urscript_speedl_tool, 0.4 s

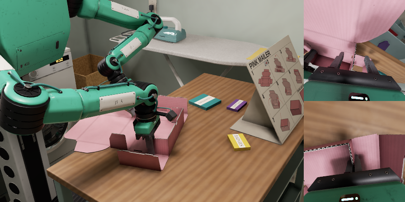R -29 617 885, 8 100 -3, -32 0 -95, 3. L -82 593 1138, 52 80 -30, 32 14 94, 66. Base. Camera 633, -2 44 90, 100 5 0

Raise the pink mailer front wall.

speedl(in_tool([0.000, 0.000, 0.000, 0.00, 0.00, 0.00]), a=5) # right
rq_move(243) # right
speedl(in_tool([-0.001, 0.001, 0.003, 0.00, 0.00, 0.00]), a=5) # left
rq_move(101) # left
set_base([0.000, 0.000, 0.000])
